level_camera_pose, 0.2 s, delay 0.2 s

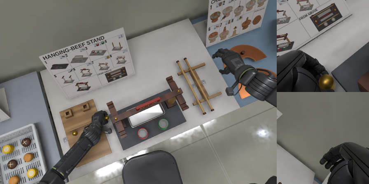R 315 673 315, -12 94 32, -31 -34 89, 48, tips 7 9 104, 18 70 105, 3 70 105, -10 69 102, -23 71 91. L -178 1030 153, 28 96 7, 24 0 -97, 23, tips 13 -22 105, 18 -59 107, 3 -57 107, -8 -34 55, -18 -33 50. Base. Camera 1047, 0 96 28, 100 0 0
R579668329488594532469466589048t500500500i500500500m500500500r500500500l500500500 L456757288528596507524500403023t500500500i500500500m500500500r500500500l500500500 B500500500

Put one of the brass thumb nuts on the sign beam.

L456746288528596507524500403009t499496499i499505499m500505499l501500500
